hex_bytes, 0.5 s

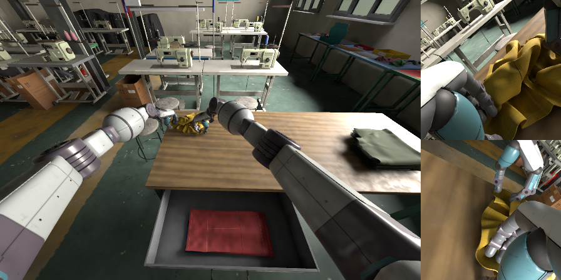R -65 651 745, 2 100 4, -92 0 39, 32, tips 21 32 153, 30 84 155, 6 85 154. L -275 647 809, 9 98 16, -46 19 -87, 30, tips 22 -34 153, 30 -84 154, 6 -84 155. Base. Head 0 45. Camera 1472, 0 71 71, 100 0 0

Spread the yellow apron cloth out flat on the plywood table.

8067F480F800800800B9D8008008008008008008008008007F87B88156FD7F07EB9837FC84B7F5800800800800800800800800800800800
